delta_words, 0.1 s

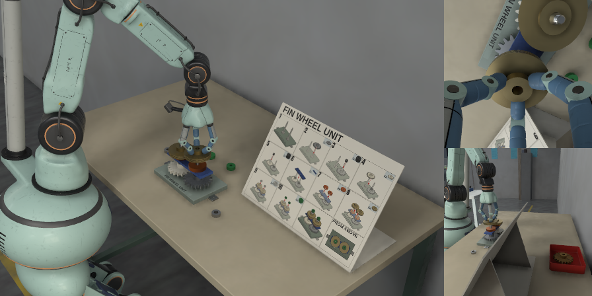R -64 892 1408, 0 100 0, 78 0 63, 28, tips 0 -23 146, 19 10 146, -18 10 146. Base. Camera 1883, 0 54 84, 100 -1 0

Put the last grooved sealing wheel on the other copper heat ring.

R down 19 tipaway 0 close 15t500515493i480489489m517489490 B500500500
